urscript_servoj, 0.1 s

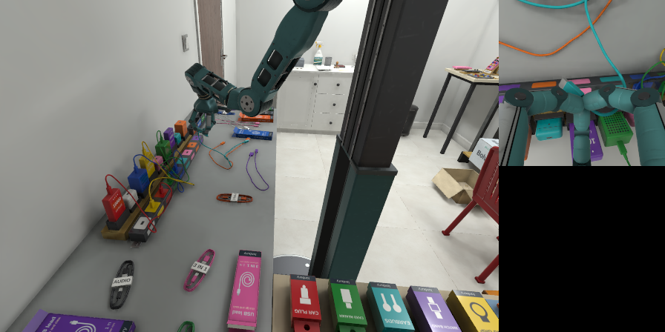R joints 34 24 83 -28 -102 -97, 436 -262 123, 16 15 -98, 53 82 22, 1, tips 0 -6 134, 8 5 137, -9 5 136. Torso joints 836. Base. Camera 210 721 580, 3 -85 -53, -100 -4 1
servoj([0.5914, 0.4104, 1.4500, -0.4914, -1.7804, -1.6873])
rq_move(254)
set_thumb([0.000, -0.006, 0.134])
set_index([0.008, 0.005, 0.137])
set_middle([-0.009, 0.005, 0.136])
set_torso([0.836])
set_base([0.000, 0.000, 0.0000])

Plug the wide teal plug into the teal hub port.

servoj([0.5587, 0.4039, 1.4374, -0.3556, -1.9066, -1.3139])
rq_move(255)
set_thumb([0.000, 0.001, 0.129])
set_index([-0.007, -0.004, 0.123])
set_middle([0.006, -0.004, 0.124])
set_base([0.000, 0.000, -0.0001])
